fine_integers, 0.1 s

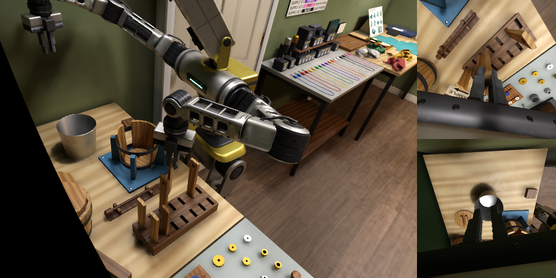R 482 -381 391, 0 0 -100, -96 -28 0, 16. L 327 191 247, 1 -1 -100, -63 78 -1, 9. Base. Camera 706 707 864, -55 -55 -62, -78 61 14
48181,-38115,39145,-25120,18855,13,1633,32730,19069,24729,-10483,29578,-164,860,0,0,0

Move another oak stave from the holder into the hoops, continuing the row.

48173,-38105,39161,-25118,18852,17,1633,33824,13674,26137,-3994,31160,-619,0,-3,1,1
